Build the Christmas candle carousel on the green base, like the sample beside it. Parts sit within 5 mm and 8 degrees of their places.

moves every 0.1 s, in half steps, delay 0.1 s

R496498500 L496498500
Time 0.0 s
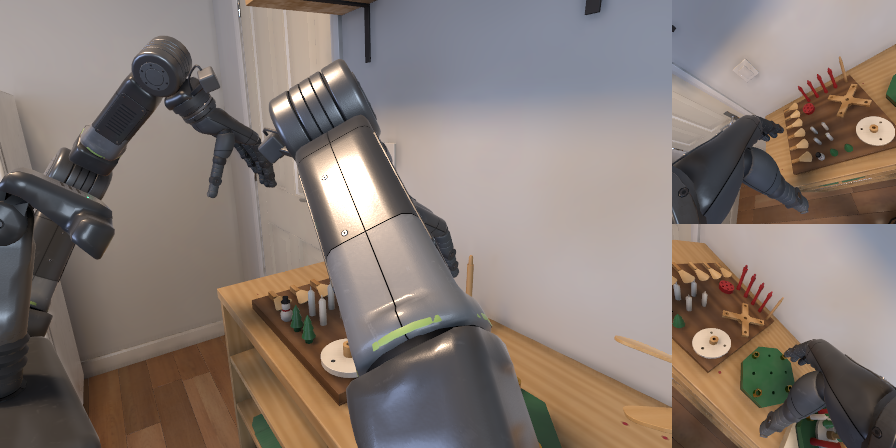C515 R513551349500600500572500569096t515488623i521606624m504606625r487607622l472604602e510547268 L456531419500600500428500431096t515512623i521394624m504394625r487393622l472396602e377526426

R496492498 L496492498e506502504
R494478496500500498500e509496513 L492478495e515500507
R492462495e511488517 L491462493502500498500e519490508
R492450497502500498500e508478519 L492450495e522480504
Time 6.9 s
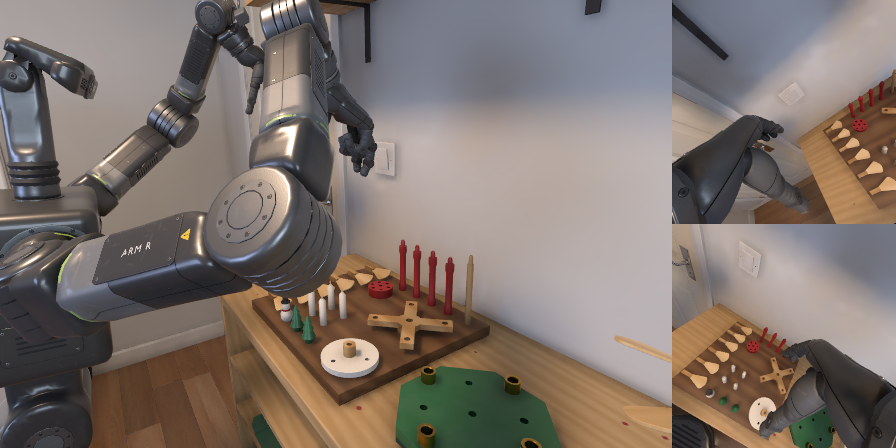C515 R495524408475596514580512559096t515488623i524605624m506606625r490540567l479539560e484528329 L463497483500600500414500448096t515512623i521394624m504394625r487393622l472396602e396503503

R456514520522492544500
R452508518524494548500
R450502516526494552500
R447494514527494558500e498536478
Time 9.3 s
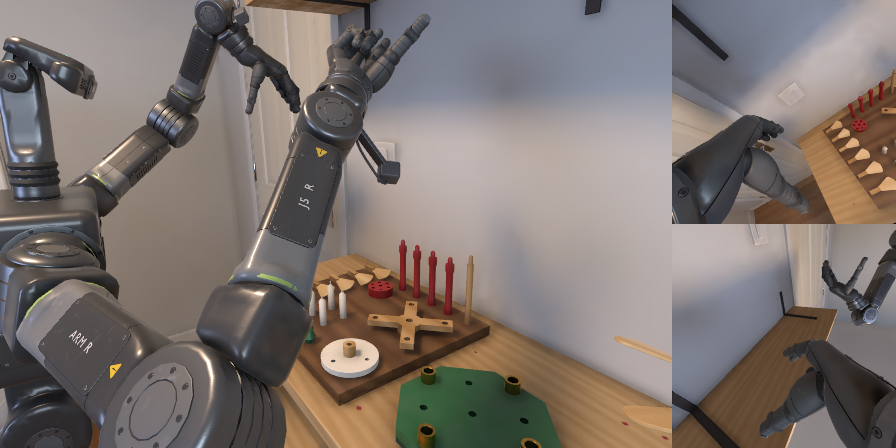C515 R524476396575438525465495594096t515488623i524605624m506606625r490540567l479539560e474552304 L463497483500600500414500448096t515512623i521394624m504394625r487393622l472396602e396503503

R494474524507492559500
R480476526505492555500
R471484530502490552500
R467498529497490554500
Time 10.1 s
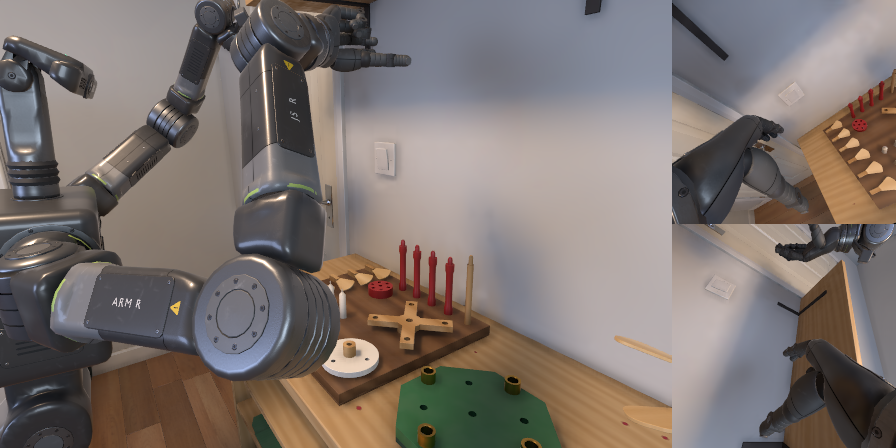C515 R518484408593513535470471591096t515488623i524605624m506606625r490540567l479539560e483542320 L463497483500600500414500448096t515512623i521394624m504394625r487393622l472396602e396503503

R502664504467498586500e493506483
R493656489469500580500e492510481
R481644482472500576500e492512481
R474626476474502570500e490510479
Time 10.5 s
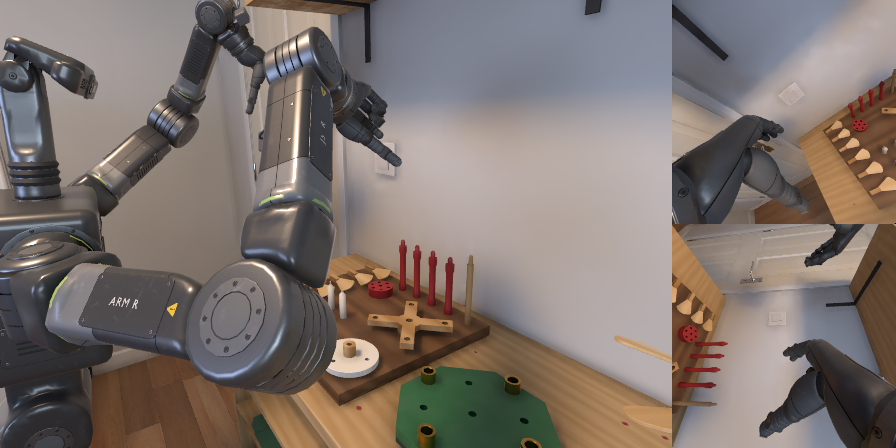C515 R516523407562574526486478597096t515488623i524605624m506606625r490540567l479539560e481544316 L463497483500600500414500448096t515512623i521394624m504394625r487393622l472396602e396503503

R470608473475502564500e491508483
R468588471477502556500e491508483
R466578471480504550500e493508487
R468560473482504543500e493506487
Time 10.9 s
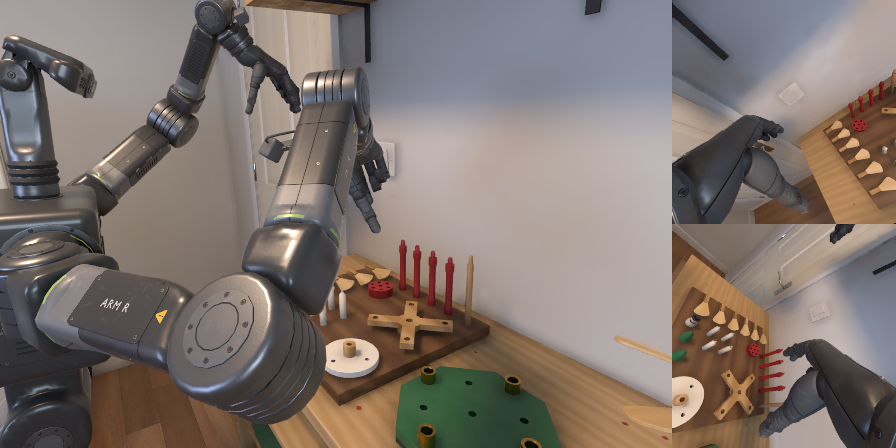C515 R510543401530594513494489599096t515488623i524605624m506606625r490540567l479539560e480545314 L463497483500600500414500448096t515512623i521394624m504394625r487393622l472396602e396503503

R470546475485502535500
R476534480488502529500
R479526484490502523500
R485518489493502517500
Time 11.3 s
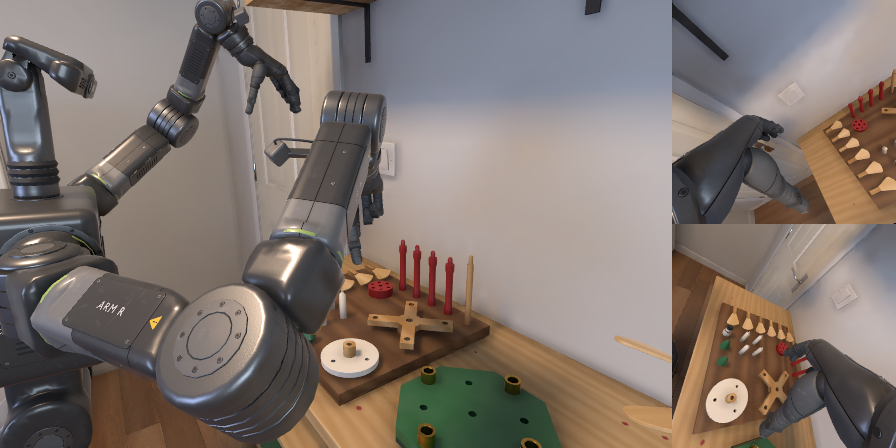C515 R503553395504600502498498600096t515488623i524605624m506606625r490540567l479539560e478547311 L463497483500600500414500448096t515512623i521394624m504394625r487393622l472396602e396503503

R489510493495500510500
hold
hold
hold
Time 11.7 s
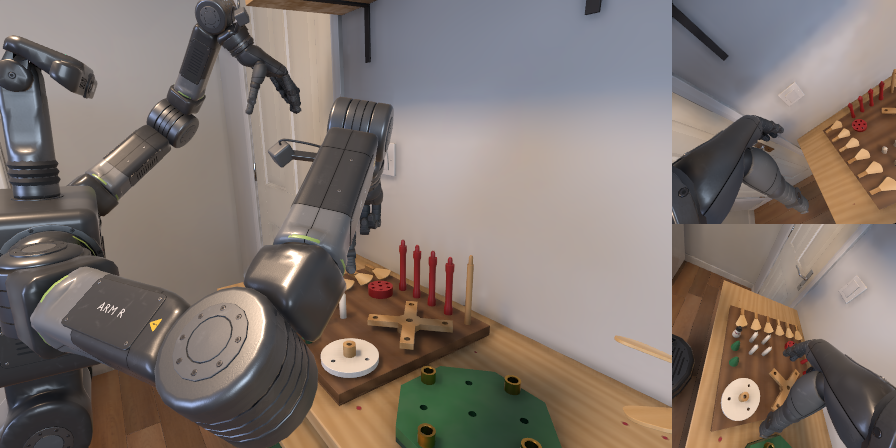C515 R502555394500600500498500600096t515488623i524605624m506606625r490540567l479539560e478547311 L463497483500600500414500448096t515512623i521394624m504394625r487393622l472396602e396503503

hold
hold
R496494502
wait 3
R496504502t500504501i500493501m500496500 L486498505e485496507
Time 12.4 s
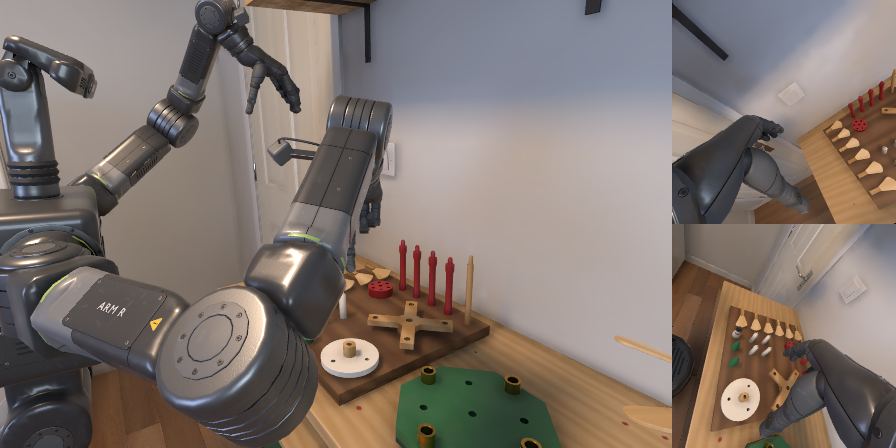C515 R502555394500600500498500600096t515488623i524605624m506606625r490540567l479539560e478547311 L463497483500600500414500448096t515512623i521394624m504394625r487393622l472396602e396503503

R496516502t500509501i500488501m500491500 L469498511e466490517
R496544500t500511501i500486501m500488500 L442498523e437486531
R496568498t500513500i500488500m500488500 L419496531e412482539
R496592498t500512500i500489500m500488500 L400498538e394484541
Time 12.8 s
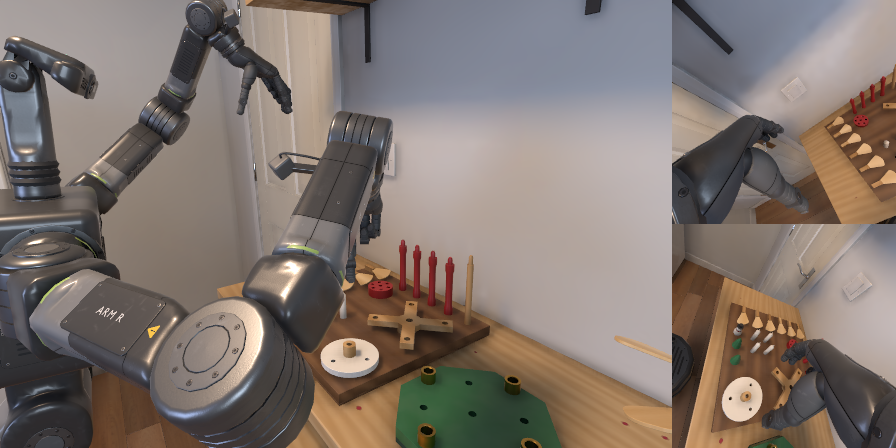C515 R502561394500600500498500600081t515498624i524592626m506596625r490540567l479539560e477549310 L456497486500600500414500448096t515512623i521394624m504394625r487393622l472396602e389501506

R498604498t500513500i500489500m500488500 L390496541e383486536
R498608500t500513500i500490500m500488500 L386498543e375494530
R496594502t500505500i500495500m500490500 L388498543e380500522
R496566504t500503500i500497500m500495500 L388498543e396516521
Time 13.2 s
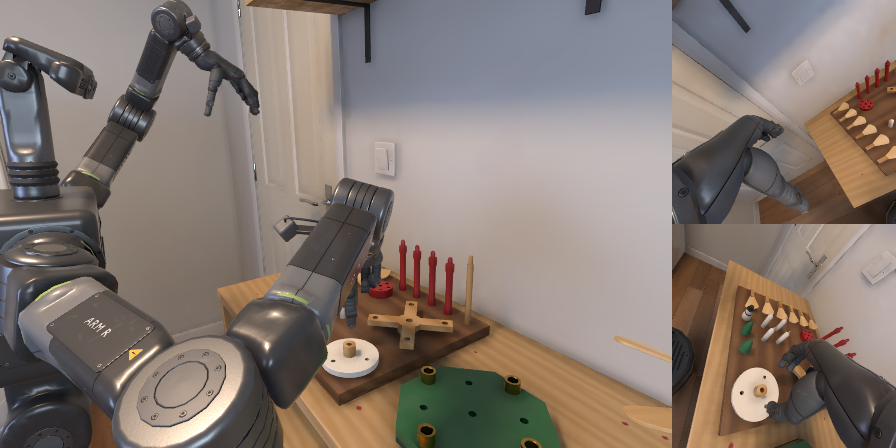C515 R501583394500600500498500600051t515514624i524578626m506581625r490540567l479539560e473554304 L434497494500600500414500448096t515512623i521394624m504394625r487393622l472396602e365499514

R498540502t500503500m500497500 L390498543e414528521
R500518502t499500500m500499500r500501499 L398500542
Rt500507499i499495499m500495499r500501498l500500499 L413498535
Rt500502500i500499500m500499500r500500499 L436498527
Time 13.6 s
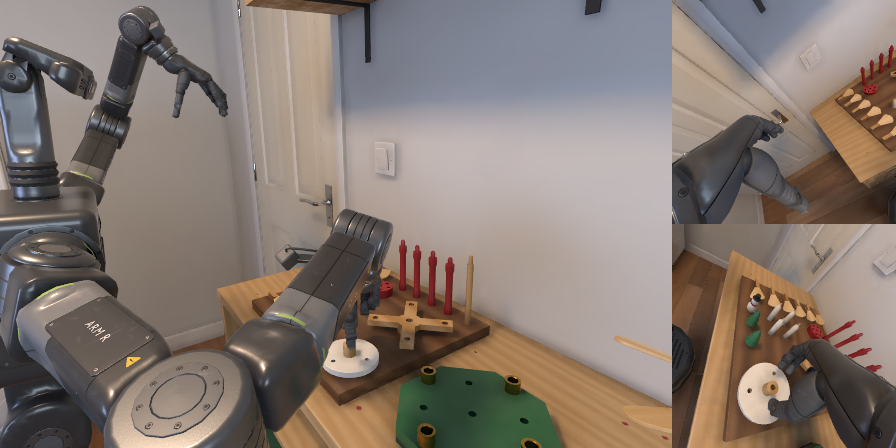C515 R501590394500600500498500600046t515515624i524577626m506577625r490540567l479539560e472556302 L412497503501600500414500448096t515512623i521394624m504394625r487393622l472396602e346504519

Ri500501500 L461498515
R500498500m500502500 L481498506
Ri500501500l500500501
hold
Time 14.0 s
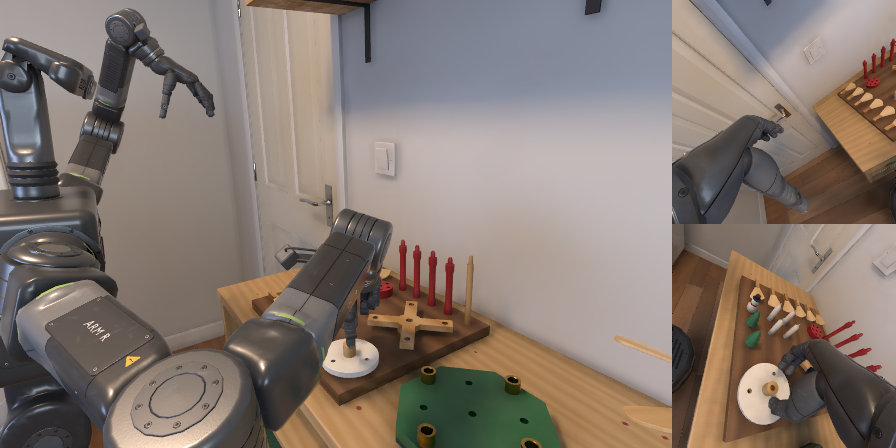C515 R501590395500600500498500600044t515518624i524576625m506576625r490540566l479539559e472556302 L405497506500600500414500448096t515512623i521394624m504394625r487393622l472396602e340508520

hold
hold
hold
R500500500
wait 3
R500504498t500505500i500495500m500496500
R500512496
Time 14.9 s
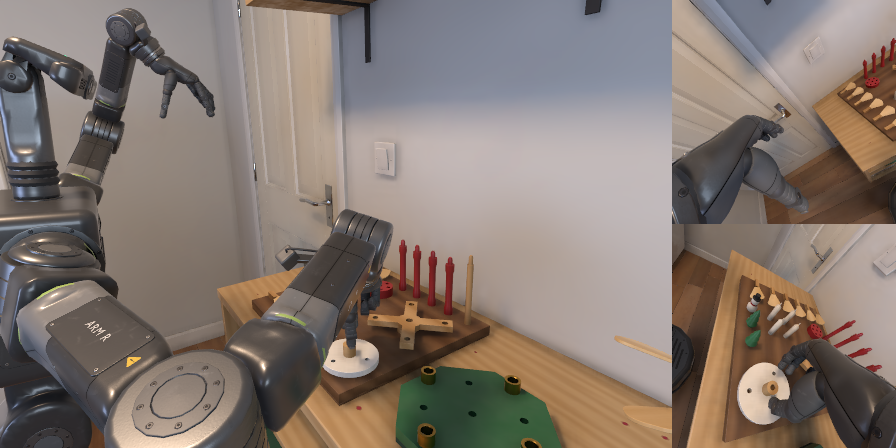C515 R501591395500600500498500600044t515518624i524576625m506576625r490540566l478539560e472556302 L405497506500600500414500448096t515512623i521394624m504394625r487393622l472396602e340508520

R499522494t500505500i500495500m500496500
R497526494t500504500i500495500m500496500
R499524494t500504500i500495500m500496500
R500516498t500504500i500495500m500496500
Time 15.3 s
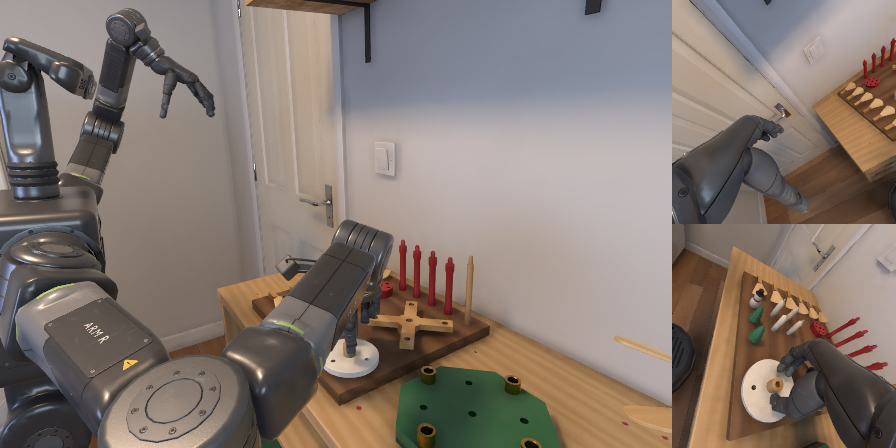C515 R501595394500600500498500600033t515523624i524570625m506571625r490540566l478539560e470556301 L405497506500600500414500448096t515512623i521394624m504394625r487393622l472396602e340508520

R500508500t500504500i500495500m500496500
Rt500504500i500495500m500496500
Rt500504500i500494500m500496500
Rt500505500i500494500m500496500
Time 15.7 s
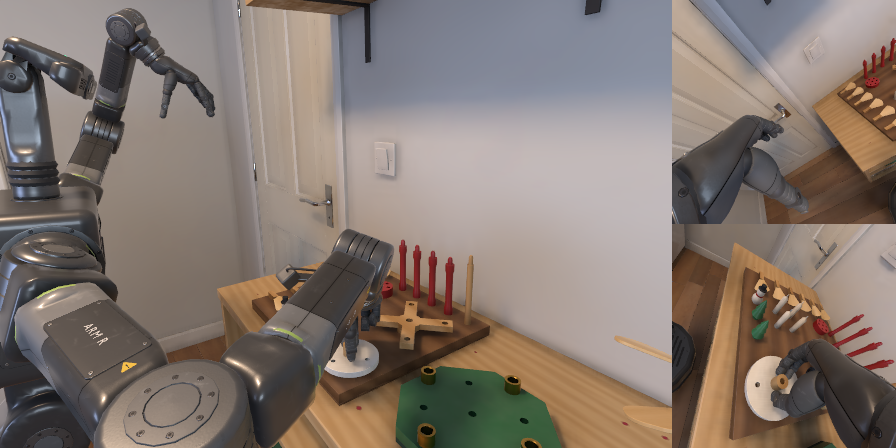C515 R501597393500600500498500600022t515528624i524564626m506566625r490540566l478539560e470557301 L405497506500600500414500448096t515512623i521394624m504394625r487393622l472396602e340508520

Rt500502500i500499500m500496501
Rt500500499m500496500
R498500500m500495500
Rm500495500
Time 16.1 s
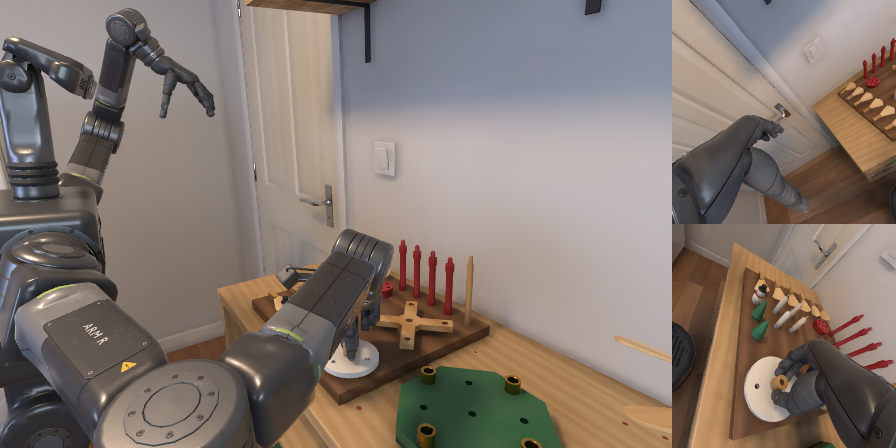C515 R501597393500600500498500600018t515529625i524562626m506561626r490540566l478539560e470557301 L405497506500600500414500448096t515512623i521394624m504394625r487393622l472396602e340508520

R500498500m500495500
R500488500t500504500i500496499m500499499l501500499
R500476500t501508499i499495499m500499498r500500497l501500497
R500458500
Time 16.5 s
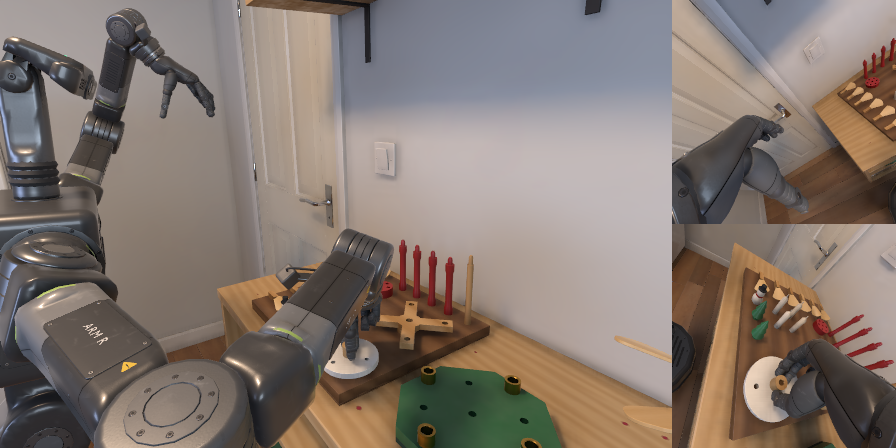C515 R501597393500600500498500600016t515528624i524562626m506557626r490540566l479539560e470557301 L405497506500600500414500448096t515512623i521394624m504394625r487393622l472396602e340508520

R504448496t501505499i499497499r500500497
R519444486i499495499r500500497l500500498
R539448469t501506498i499494498m500499499l500500498e500482498
R564462449t501507498m500498499r500500497l501501498
